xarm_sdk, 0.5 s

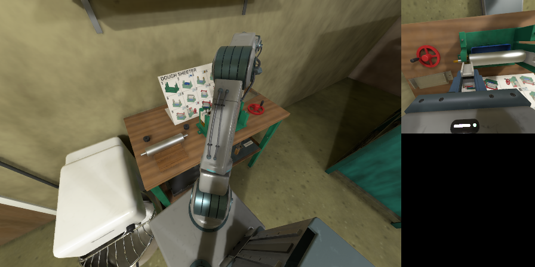R 376 -487 217, 0 0 -100, 14 99 0, 25. Base. Head -38 50. Camera -16 101 635, 51 -40 -76, -62 -78 0
arm.set_servo_cartesian([375.6, -487.3, 216.8, 179.9, -0.2, 171.9])
arm.set_gripper_position(192)
base.move(0.0, 0.0, 0.0)
head.move(-38.3, 49.7)

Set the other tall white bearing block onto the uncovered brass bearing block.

arm.set_servo_cartesian([374.6, -499.3, 201.4, 180.1, -0.1, 172.0])
arm.set_gripper_position(2)
